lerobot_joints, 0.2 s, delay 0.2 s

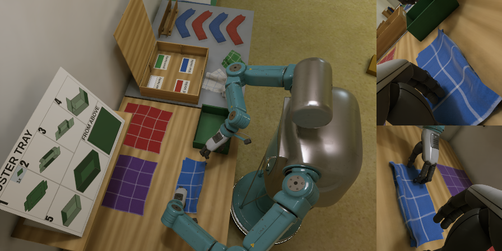R joints 79 14 -83 123 39 -86 63, 390 64 122, 1 1 -100, 77 64 1, 47, tips 15 16 124, 21 77 126, 4 78 126. L joints 65 61 -72 89 110 -59 -70, 479 280 16, 0 -2 -100, -12 99 -2, 48, tips 16 -15 125, 21 -78 125, 4 -77 125. Torso joints 251. Base. Camera 358 618 1256, 13 -50 -85, -97 -25 0
{"right_j1.pos": 78.8, "right_j2.pos": 14.3, "right_j3.pos": -82.7, "right_j4.pos": 122.6, "right_j5.pos": 39.3, "right_j6.pos": -85.6, "right_j7.pos": 63.0, "right_grip.pos": 49, "right_thumb_x.pos": 14.5, "right_thumb_y.pos": 15.7, "right_thumb_z.pos": 124.2, "right_index_x.pos": 20.8, "right_index_y.pos": 77.2, "right_index_z.pos": 125.6, "right_middle_x.pos": 3.7, "right_middle_y.pos": 78.2, "right_middle_z.pos": 125.7, "left_j1.pos": 65.3, "left_j2.pos": 60.5, "left_j3.pos": -71.8, "left_j4.pos": 89.1, "left_j5.pos": 109.7, "left_j6.pos": -59.1, "left_j7.pos": -69.6, "left_grip.pos": 50, "left_thumb_x.pos": 15.7, "left_thumb_y.pos": -14.9, "left_thumb_z.pos": 124.5, "left_index_x.pos": 20.7, "left_index_y.pos": -78.0, "left_index_z.pos": 125.2, "left_middle_x.pos": 3.8, "left_middle_y.pos": -77.3, "left_middle_z.pos": 125.4, "t1.pos": 251.0, "forward.pos": 0.0, "left.pos": 0.0, "turn_left.pos": 0.0}

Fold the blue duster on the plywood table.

{"right_j1.pos": 78.8, "right_j2.pos": 14.3, "right_j3.pos": -82.6, "right_j4.pos": 122.5, "right_j5.pos": 39.4, "right_j6.pos": -85.5, "right_j7.pos": 62.9, "right_grip.pos": 49, "right_thumb_x.pos": 14.6, "right_thumb_y.pos": 15.5, "right_thumb_z.pos": 124.2, "right_index_x.pos": 20.7, "right_index_y.pos": 77.2, "right_index_z.pos": 125.6, "right_middle_x.pos": 3.7, "right_middle_y.pos": 78.2, "right_middle_z.pos": 125.6, "left_j1.pos": 66.0, "left_j2.pos": 57.5, "left_j3.pos": -71.3, "left_j4.pos": 84.6, "left_j5.pos": 110.7, "left_j6.pos": -62.2, "left_j7.pos": -73.9, "left_grip.pos": 49, "left_thumb_x.pos": 14.1, "left_thumb_y.pos": -15.6, "left_thumb_z.pos": 124.5, "left_index_x.pos": 20.6, "left_index_y.pos": -78.1, "left_index_z.pos": 125.1, "left_middle_x.pos": 3.8, "left_middle_y.pos": -78.2, "left_middle_z.pos": 124.7, "t1.pos": 250.8, "forward.pos": -0.1, "left.pos": 0.0, "turn_left.pos": 0.0}
